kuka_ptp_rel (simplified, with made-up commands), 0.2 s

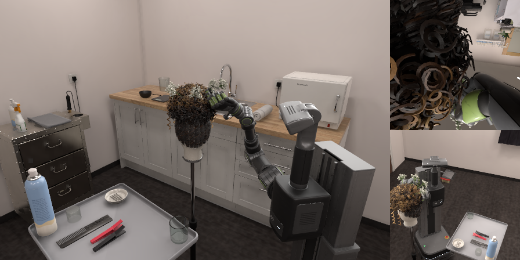R joints 144 103 105 127 -106 -33 -93, 331 -298 1343, 53 -36 77, 63 78 -7, 0, tips 14 43 112, 20 59 111, 6 50 62, -12 47 56, -26 46 51. Torso joints 604. Camera 575 769 1601, -16 -92 -37, -99 17 0

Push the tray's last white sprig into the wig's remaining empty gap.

SET_thumb({thumb_x -0.2, thumb_y -2.3, thumb_z 0.4})
SET_index({index_x -0.2, index_y 2.0, index_z 1.0})
